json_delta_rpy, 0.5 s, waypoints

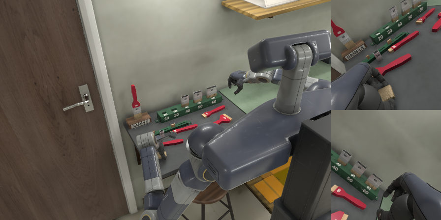R 566 -240 162, 29 2 -96, 95 9 30, 16, tips 15 25 124, 15 68 125, 6 44 74, -10 40 66, -21 39 60. L 465 202 17, -7 -25 -97, -96 29 -1, 18, tips 15 -25 124, 15 -70 125, 7 -45 62, -10 -43 56, -22 -41 51. Base. Camera -401 527 959, 74 -30 -60, -42 -90 -7

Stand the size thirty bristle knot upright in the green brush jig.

{"right": {"position": {"x": 0.1, "y": 0.0, "z": 0.0}, "grip": 0.16, "thumb": {"thumb_x": 0.1, "thumb_y": -0.1, "thumb_z": 0.0}, "index": {"index_x": -0.1, "index_y": -0.3, "index_z": -0.1}, "middle": {"middle_x": 0.0, "middle_y": 0.1, "middle_z": 0.2}, "ring": {"ring_x": -0.1, "ring_y": 0.0, "ring_z": -0.7}, "little": {"little_x": 0.3, "little_y": 0.0, "little_z": 0.2}}, "left": {"position": {"x": 2.2, "y": 5.4, "z": 28.9}, "rotation": {"roll": -2.1, "pitch": 0.5, "yaw": 0.0}, "grip": 0.26, "thumb": {"thumb_x": 0.0, "thumb_y": 6.0, "thumb_z": 0.0}, "index": {"index_x": 0.0, "index_y": -4.0, "index_z": 0.0}, "middle": {"middle_x": 0.0, "middle_y": 1.4, "middle_z": 10.4}, "ring": {"ring_x": 0.1, "ring_y": 1.5, "ring_z": 6.6}, "little": {"little_x": -0.1, "little_y": 1.3, "little_z": 4.5}}}
